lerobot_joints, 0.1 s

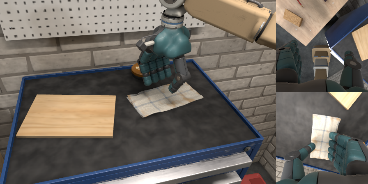R joints 14 61 86 61 -102 25, 445 -576 1042, -1 0 -100, 91 -40 -1, 46, tips 0 -37 180, 43 35 184, 14 35 184, -14 35 184, -43 35 184. L joints 73 -7 41 10 -108 117, 655 -26 1133, 0 0 -100, 0 -100 0, 156, tips 0 97 180, 43 -93 183, 14 -93 183, -14 -93 183, -43 -93 183. Torso joints 674. Camera 230 3 1456, 38 -70 -61, -87 -50 4
{"right_j1.pos": 14.2, "right_j2.pos": 61.2, "right_j3.pos": 86.2, "right_j4.pos": 60.6, "right_j5.pos": -102.0, "right_j6.pos": 24.6, "right_grip.pos": 29, "right_thumb_x.pos": 0.0, "right_thumb_y.pos": -37.2, "right_thumb_z.pos": 180.2, "right_index_x.pos": 42.7, "right_index_y.pos": 34.7, "right_index_z.pos": 183.5, "right_middle_x.pos": 14.2, "right_middle_y.pos": 34.7, "right_middle_z.pos": 183.5, "right_ring_x.pos": -14.2, "right_ring_y.pos": 34.7, "right_ring_z.pos": 183.5, "right_little_x.pos": -42.7, "right_little_y.pos": 34.7, "right_little_z.pos": 183.5, "left_j1.pos": 73.5, "left_j2.pos": -7.0, "left_j3.pos": 40.8, "left_j4.pos": 9.6, "left_j5.pos": -108.2, "left_j6.pos": 116.8, "left_grip.pos": 100, "left_thumb_x.pos": 0.0, "left_thumb_y.pos": 96.6, "left_thumb_z.pos": 180.2, "left_index_x.pos": 42.7, "left_index_y.pos": -93.4, "left_index_z.pos": 183.4, "left_middle_x.pos": 14.2, "left_middle_y.pos": -93.4, "left_middle_z.pos": 183.4, "left_ring_x.pos": -14.2, "left_ring_y.pos": -93.4, "left_ring_z.pos": 183.4, "left_little_x.pos": -42.7, "left_little_y.pos": -93.4, "left_little_z.pos": 183.4, "t1.pos": 674.3}

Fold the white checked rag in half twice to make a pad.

{"right_j1.pos": 13.4, "right_j2.pos": 62.1, "right_j3.pos": 86.1, "right_j4.pos": 61.8, "right_j5.pos": -100.6, "right_j6.pos": 50.8, "right_grip.pos": 30, "right_thumb_x.pos": 0.0, "right_thumb_y.pos": -38.2, "right_thumb_z.pos": 180.9, "right_index_x.pos": 42.7, "right_index_y.pos": 34.5, "right_index_z.pos": 184.0, "right_middle_x.pos": 14.2, "right_middle_y.pos": 34.5, "right_middle_z.pos": 184.0, "right_ring_x.pos": -14.2, "right_ring_y.pos": 34.5, "right_ring_z.pos": 184.0, "right_little_x.pos": -42.7, "right_little_y.pos": 34.5, "right_little_z.pos": 184.0, "left_j1.pos": 73.4, "left_j2.pos": -7.0, "left_j3.pos": 40.8, "left_j4.pos": 9.6, "left_j5.pos": -108.3, "left_j6.pos": 116.8, "left_grip.pos": 100, "left_thumb_x.pos": 0.0, "left_thumb_y.pos": 96.6, "left_thumb_z.pos": 180.2, "left_index_x.pos": 42.7, "left_index_y.pos": -93.4, "left_index_z.pos": 183.4, "left_middle_x.pos": 14.2, "left_middle_y.pos": -93.4, "left_middle_z.pos": 183.4, "left_ring_x.pos": -14.2, "left_ring_y.pos": -93.4, "left_ring_z.pos": 183.4, "left_little_x.pos": -42.7, "left_little_y.pos": -93.4, "left_little_z.pos": 183.4, "t1.pos": 674.3}
